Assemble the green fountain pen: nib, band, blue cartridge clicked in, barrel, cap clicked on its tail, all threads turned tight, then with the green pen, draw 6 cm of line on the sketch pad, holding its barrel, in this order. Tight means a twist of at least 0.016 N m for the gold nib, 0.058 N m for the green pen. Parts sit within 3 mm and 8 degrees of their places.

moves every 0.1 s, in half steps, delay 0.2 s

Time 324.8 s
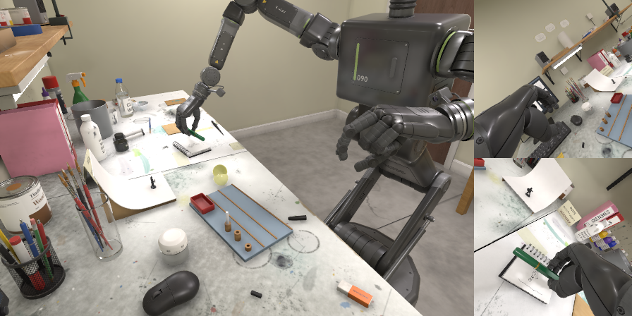C529 R451613509494599509419501441010t508533624i522557625m505559625r487559622l472554609e510499542 L547561358436577500577564499026t515474624i524433626m507432626r490459566l479461560e674532350

hold
R502498499
hold
hold
hold
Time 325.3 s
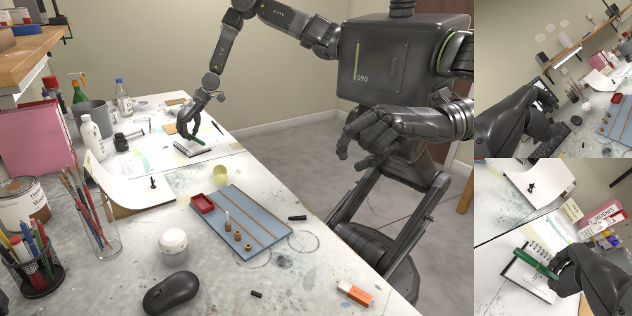C529 R451617509494599509419500441010t508533624i522557625m505559625r487559622l472554609e508503544 L547561358436577500577564499026t515474624i524433626m507432626r490459566l479461560e674532350

R503504501500502500500
R503510501
R504516500500504500500t504520493i499490497
R503516501
R503512501
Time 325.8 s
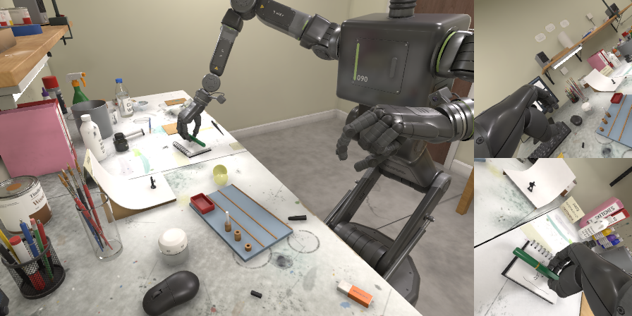C529 R451618509494599509418500442010t508533624i522557626m505559625r487559622l472554609e507504543 L547561358436577500577564499026t515474624i524433626m507432626r490459566l479461560e674532350

R501508502
R500504500
R501504502t509521493i498487495m499493497l500498500
hold
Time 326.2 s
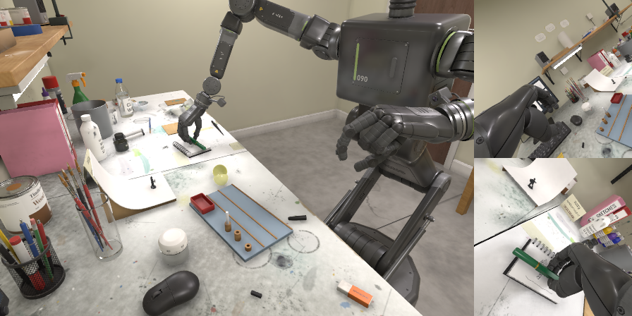C529 R452621510494599509418500443010t508533624i522557626m505559626r487559622l472554609e506506543 L547561358436577500577564499026t515474624i524433626m507432626r490459566l479461560e674532350

hold
hold
hold
R501504502
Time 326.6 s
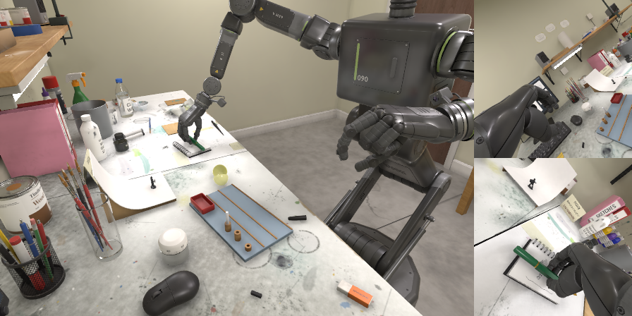C529 R452621509494599509418500443010t511532624i522557626m504557625r487558621l472552609e506506543 L548561358436577500577564499026t515474624i524433626m507432626r490459566l479461560e674532350

R501506502
hold
hold
hold
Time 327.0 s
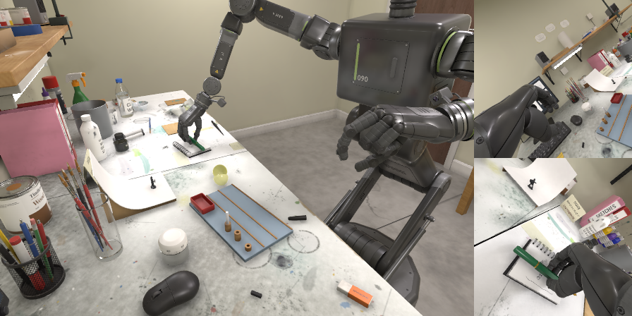C529 R452621509494599508418500443010t511532624i522556626m504557625r487557621l472552609e506507543 L548561358436577500577564499026t515474624i524433626m507432626r490459566l479461560e674532350

Rt506520494i498489496m501496498r500499500l500502500
Rt505509498i499499499m500503500r500505500l499507501
Rt505497500i500510500m500510501r500509500l499514501
Rt504493500i500513500m500512500r500508500l500516500
Rt504492500i500515500m500510500r500509500
Rt503492500i499513500l501508499
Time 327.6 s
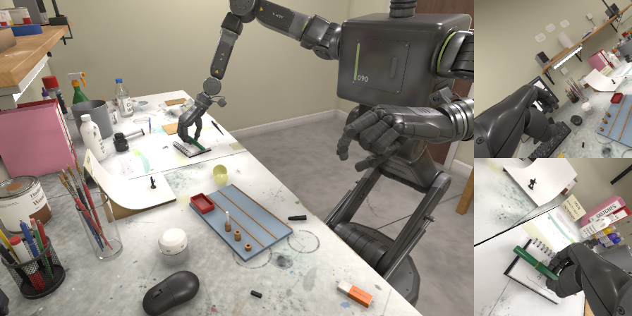C529 R452621509494599508418500443016t513530624i521559625m504563625r487563621l471562610e506507543 L548561358436577500577564499026t515474624i524433626m507432626r490459566l479461560e674532350

Rt502493500i499511500
Ri499508500l501502500
Ri500505501
Rt500505500i501500501m500499500r500497500l500497500
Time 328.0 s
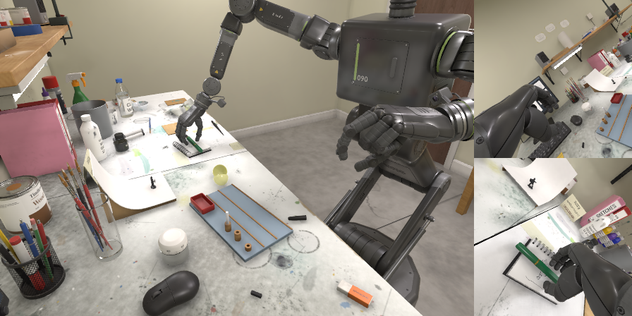C529 R451621510494599509418500443033t515524624i520573624m504570625r487570621l472572609e506507543 L547561358436577500577564499026t515474624i524433626m507432626r490459566l479461560e674532350

Rt501514498i501494500m500497499
Rt501522495i500490499m500495499
Rl500499500
Rt499489502i500499501m500502501r500503500l500503500
